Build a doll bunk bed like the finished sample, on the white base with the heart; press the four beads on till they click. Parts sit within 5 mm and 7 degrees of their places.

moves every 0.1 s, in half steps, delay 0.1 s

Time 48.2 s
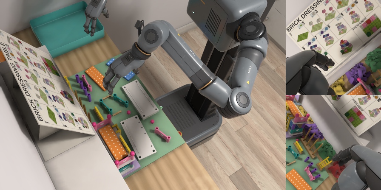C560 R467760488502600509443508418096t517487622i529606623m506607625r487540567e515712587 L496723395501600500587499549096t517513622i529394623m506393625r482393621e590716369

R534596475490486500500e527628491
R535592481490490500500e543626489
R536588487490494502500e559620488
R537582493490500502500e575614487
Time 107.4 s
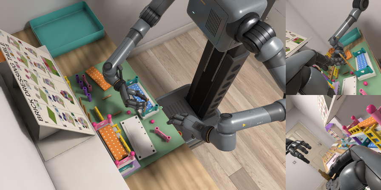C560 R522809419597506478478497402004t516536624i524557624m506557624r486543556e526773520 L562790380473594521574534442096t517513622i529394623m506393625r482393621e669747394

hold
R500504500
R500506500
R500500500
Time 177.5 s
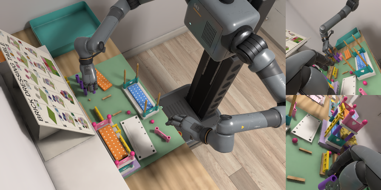C560 R461819445501600500522499402008t517534623i525559625m506558624r487541558e501765543 L561792380474594522574534442096t517513622i529394623m506393625r482393621e668761391

R573422530502462498500
R573424530502462498500r500501499
R574426532500462498500
R576428532500464498500
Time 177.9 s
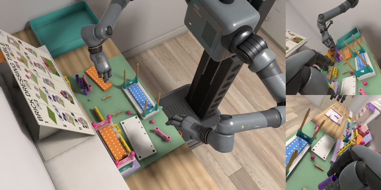C560 R476802452501600500547500412008t517534623i525559625m506558624r487542557e500759551 L561792380474594522574534442096t517513622i529394623m506393625r482393621e668761391

R573434530502466498500
R565444528502470498500
R553460522502476498500
R540478517502482498500
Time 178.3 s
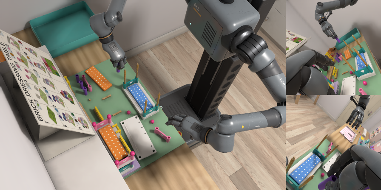C560 R493787459501600500569500428008t517534623i525559625m506558624r486543556e500754557 L561792380474594522574534442096t517513622i529394623m506393625r482393621e668761391

R525492511500488500500
hold
R502500502
hold
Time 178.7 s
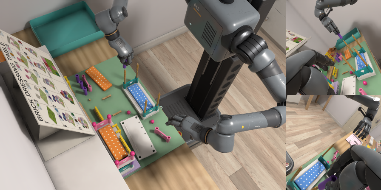C560 R497785461501600500574500433008t517534623i525559625m506558624r486543556e500754558 L561792380474594522574534442096t517513622i529394623m506393625r482393621e668761391

hold
R500502500500500498500
R500508500
R500512500
R502512500
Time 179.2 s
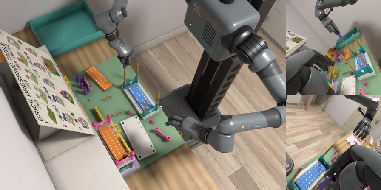C560 R497786461502600500574499433008t517534623i525559625m506558624r486543556e500755558 L561792380474594522574534442096t517513622i529394623m506393625r482393621e668761391

R502510500
R502510500500500498500
R500512500
R500512500
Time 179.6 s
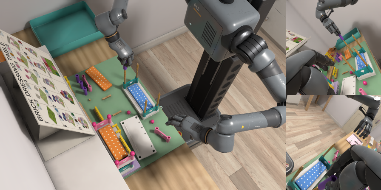C560 R498788461502600500574498433008t517534623i525559625m506558624r486543556e501756558 L561792380474594522574534442096t517513622i529394623m506393625r482393621e668761391

R500512500
R500510500
R500510500
R500512500
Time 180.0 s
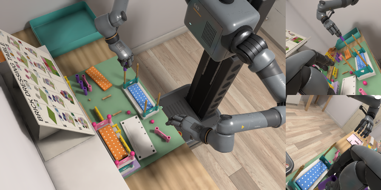C560 R498791461503600500574498433008t517534623i525559625m506558624r486543556e501757558 L561792380474594522574534442096t517513622i529394623m506393625r482393621e668761391

R500512502
R500510502
R500506500
hold
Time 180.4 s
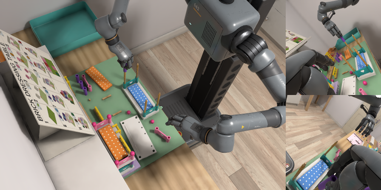C560 R498793461503600500574498433008t517534623i525559625m506558624r486543556e502758558 L561792380474594522574534442096t517513622i529394623m506393625r482393621e668761391

hold
R500518500
R500538500
R500552500
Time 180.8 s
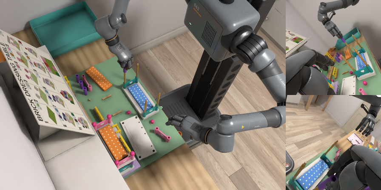C560 R498795461502600500574498433008t517534623i525559625m506558624r486543556e502758558 L561792380474594522574534442096t517513622i529394623m506393625r482393621e668761391

R500560500e509514502
R500564500
R500566502
R500562502
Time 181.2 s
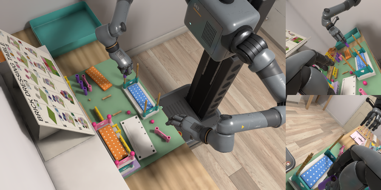C560 R498807461503600500574498433008t517534623i525559625m506558624r486543556e504762558 L561792380474594522574534442096t517513622i529394623m506393625r482393621e668761391

R500556500
R500542500t501509498i500494498m500495498
R502526500
R502512500
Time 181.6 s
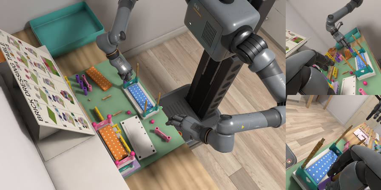C560 R498820461503600500574498433009t517533623i525559625m506558624r486543556e506766557 L561792380474594522574534442096t517513622i529394623m506393625r482393621e668761391

hold
hold
Rt501507498i500496499m500496499
Rt500502500i500499500m500499500
Rt500499500i500501500m500501500
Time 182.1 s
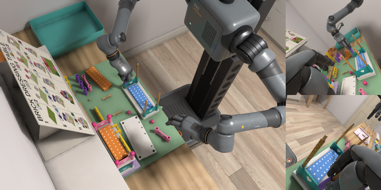C560 R498821461503600500574498433009t517533624i525559625m506558625r486543556e506767557 L561792380474594522574534442096t517513622i529394623m506393625r482393621e668761391

Rt500499500i500501500
Rt500498500i500502500m500502500
Rt500498500i500502500m500503500
Rt500494500i501506500m500507500r500499502
Rt500490500i501511500m500511500r500499505
Rt500492500r500499505
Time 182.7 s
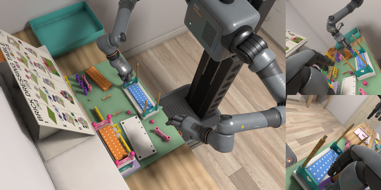C560 R498821461503600500574498433020t517528624i525564625m506565625r487542557e506767558 L561792380474594522574534442096t517513622i529394623m506393625r482393621e668761391

Rr500499506
Rr500499505
Rr500499504
hold
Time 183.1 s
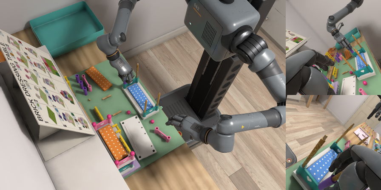C560 R498821461503600500574498433034t517522624i526572625m506572625r487541564e506767558 L561792380474594522574534442096t517513622i529394623m506393625r482393621e668761391

Rr500500501
Rr500500501
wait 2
R500486500
R500472500
R500462500
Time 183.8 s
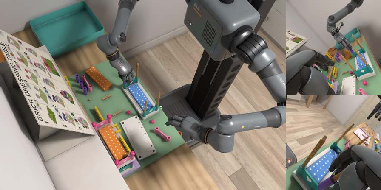C560 R498820461503600500574498433034t517521624i526572625m506572625r487540567e506766558 L561792380474594522574534442096t517513622i529394623m506393625r482393621e668761391

R500458500
R500456500
R498456500
R496454501500504500500
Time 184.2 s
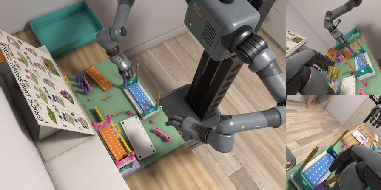C560 R498811461502600500574498433034t517521624i526572625m506572625r487540567e505763558 L561792380474594522574534442096t517513622i529394623m506393625r482393621e668761391

R492456500500508500500
R473462497500514500500
R452470493500520500500
R429482490500526500500
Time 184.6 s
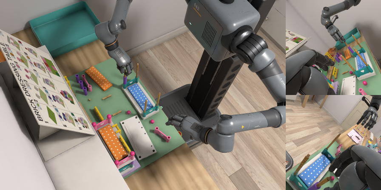C560 R495802461502600500570498428034t517521624i526572625m506572625r487540567e503760559 L561792380473594522574534442096t517513622i529394623m506393625r482393621e668761391

R412492487500530500500
R404504487500534500500
R400514487500534502500
R399522485500536502500
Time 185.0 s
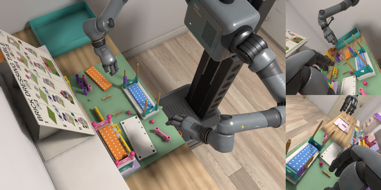C560 R475800458502600499550498413034t517521624i526572625m506572625r487540567e501759554 L561792380474594522574534442096t517513622i529394623m506393625r482393621e668761391

R399528485500536502500e487496466
R402538487500536502500
R406544488501534504500
R422550489501532504500
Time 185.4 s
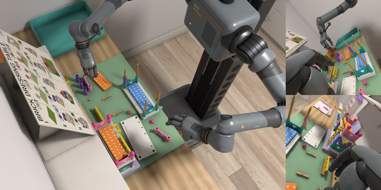C560 R453807455502600500525499403034t517521624i526572625m506572625r487540567e498759545 L561792380474594522574534442096t517513622i529394623m506393625r482393621e668761391

R439550492500528502500
R460546496500522502500
R479540498500516502500
R494524499
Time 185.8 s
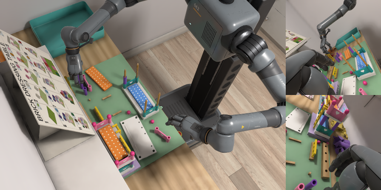C560 R442817453502600500507500400034t517521624i526572625m506572625r487540567e499761539 L561792380474594522574534442096t517513622i529394623m506393625r482393621e668761391

hold
R500500500
hold
R502504500
R507518496
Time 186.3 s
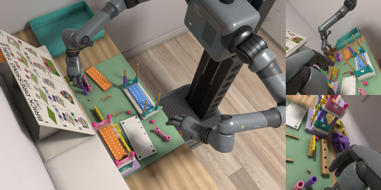C560 R441819453501600500505500400034t517521624i526572625m506572625r487540567e499762539 L561792380474594522574534442096t517513622i529394623m506393625r482393621e668761391

R515536493
R523546491
R527550491
R521548492
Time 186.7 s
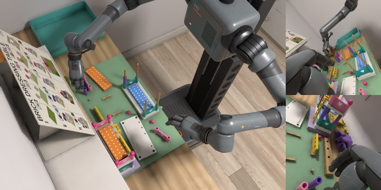C560 R445827452501600500505500400034t517521624i526572625m506572625r487540567e501766539 L561792380474594522574534442096t517513622i529394623m506393625r482393621e668761391

R509540496
R504534499
R500526502
R500514500
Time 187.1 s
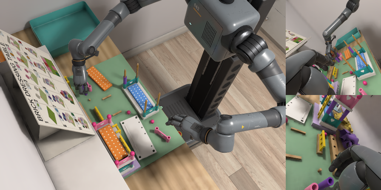C560 R447836451501600500505500400034t517521624i526572625m506572625r487540567e503769537 L561792380474594522574534442096t517513622i529394623m506393625r482393621e668761391

hold
hold
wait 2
Rt500504500i500496500m500496500
Rt500506500i499494500m500494500
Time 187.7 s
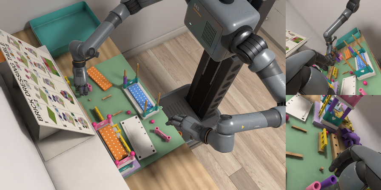C560 R447837451501600500505500400034t517521624i526572625m506572625r487540567e503769537 L561792380474594522574534442096t517513622i529394623m506393625r482393621e668761391

Rt500506500
Rt500505500i499494500m500494500
Rt500505500i499494500m500494500
Rt500505500i499494500m500494500
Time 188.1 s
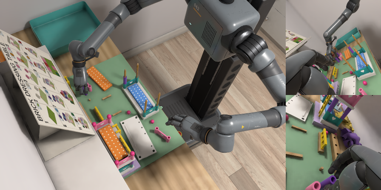C560 R447837451501600500505500400021t517528624i525566625m506565625r487540567e503769537 L561792380474594522574534442096t517513622i529394623m506393625r482393621e668761391

Rt500505500i499494500m500494500
Rt500505500i499494500m500494500
Rt500500499i499493499m500499499
Rt500505498i500497498m500498498
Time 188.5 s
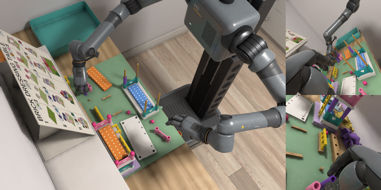C560 R447837451501600500505500400010t517532624i525559626m506558626r487540567e503769537 L561792380474594522574534442096t517513622i529394623m506393625r482393621e668761391

Rt501510497i500497498m500497498r500500498
Rt501512497m500496499r500500497
R502498500t501509498m500497499
R502490500i500496499m500496498r500500497
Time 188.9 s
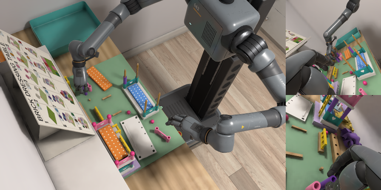C560 R447837451501600500505500400009t517533623i525558625m506559625r487540565e503769537 L561792380474594522574534442096t517513622i529394623m506393625r482393621e668761391

R500478500r500500497
R500470500r500500497
R502464500500496500500r500500497
R513456495500492500500r500500497
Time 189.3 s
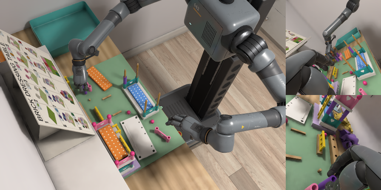C560 R447833451501600500505500400009t517533623i525559625m506558624r487540561e502768538 L561792380474594522574534442096t517513622i529394623m506393625r482393621e668761391

R530446486500488500500i500495498e491482516
R551442480500482500500t501509497r500501498e491482518
R564438475500478500500
R574440471500476500500t501510497m500495498r500501499
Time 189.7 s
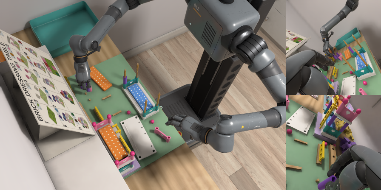C560 R455820448500600500516500401009t517533623i525558624m506558624r487541558e500764542 L561792380474594522574534442096t517513622i529394623m506393625r482393621e668761391

R579442468500476498500i500495498r500501499
R583446467500476498500t501510497r500501499
R583448465500476500500r500501499
R585452465500476500500
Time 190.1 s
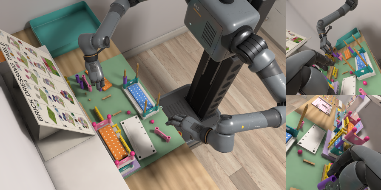C560 R472808441500600500533500406008t517533623i525558624m506558624r487542557e499762542 L561792380474594522574534442096t517513622i529394623m506393625r482393621e668761391

R585454465502476498500
R587454464502476498500
R587454464500476500500
R587456466500476500500
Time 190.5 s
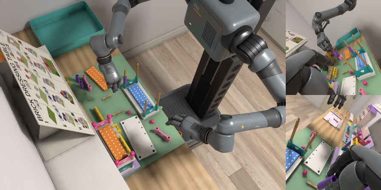C560 R491798433500600501550500413008t517533623i525558624m506558624r486543556e498761536 L561792380474594522574534442096t517513622i529394623m506393625r482393621e668761391

R589458464500476498500
R589462464500478498500
R587466464500478500500e497486454
R577470468500480500500
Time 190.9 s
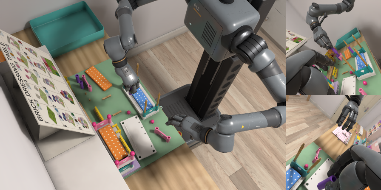C560 R508790426500600500562500422008t517533623i525558624m506558624r486543556e497760529 L561792380474594522574534442096t517513622i529394623m506393625r482393621e668761391

R566478475500482498500
R549490480500486498500
R534500487500490500500
R517502493
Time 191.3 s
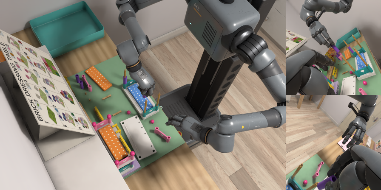C560 R522785420500600500572500431008t517533623i525558624m506558624r486543556e498758521 L561792380474594522574534442096t517513622i529394623m506393625r482393621e668761391

R506500499
hold
hold
hold
